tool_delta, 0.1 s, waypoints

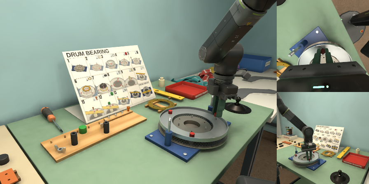R 306 319 668, 0 100 0, 25 0 -97, 15. Base. Camera 1239, 1 34 94, 100 -2 0

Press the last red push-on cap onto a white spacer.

R500500500500500501485 B500500500
